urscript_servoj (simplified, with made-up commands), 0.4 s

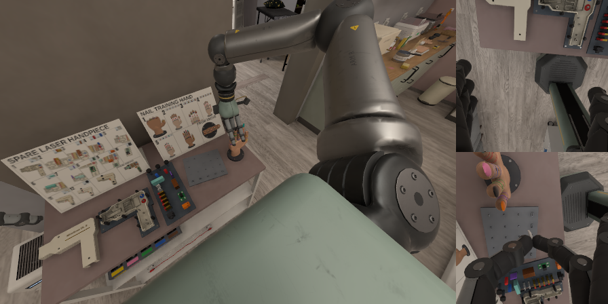R joints 118 46 -127 99 -77 24 -35, 502 -319 268, -15 3 -99, -98 13 16, 0, tips 0 -8 144, 23 83 144, 0 7 146, -23 87 141. L joints -17 134 23 123 -64 34 -123, 427 339 391, 0 0 -100, 0 -100 0, 126, tips 0 76 145, 23 -74 147, 0 -74 147, -23 -74 147. Torso joints 818. Base. Head -35 53. Camera 115 -42 746, 49 -34 -80, -57 -82 0
right: servoj([2.0671, 0.8095, -2.2133, 1.7246, -1.3407, 0.4226, -0.6135])
right: rq_move(255)
right: set_thumb([0.000, -0.008, 0.144])
right: set_index([0.023, 0.083, 0.144])
right: set_middle([0.000, 0.007, 0.146])
right: set_ring([-0.023, 0.087, 0.141])
left: servoj([-0.2946, 2.3403, 0.4044, 2.1550, -1.1144, 0.5902, -2.1400])
left: rq_move(0)
left: set_thumb([0.000, 0.076, 0.145])
left: set_index([0.023, -0.074, 0.147])
left: set_middle([0.000, -0.074, 0.147])
left: set_ring([-0.023, -0.074, 0.147])
set_torso([0.818])
set_base([0.000, 0.000, 0.0000])
set_head([-0.6087, 0.9263])

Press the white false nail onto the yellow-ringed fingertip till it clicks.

right: servoj([2.1295, 0.8615, -2.3145, 1.4981, -1.4362, 0.4601, -1.0126])
right: set_thumb([0.000, 0.003, 0.139])
right: set_index([0.023, 0.088, 0.140])
right: set_middle([0.000, -0.011, 0.137])
right: set_ring([-0.023, 0.087, 0.142])
set_base([0.000, 0.000, -0.0002])
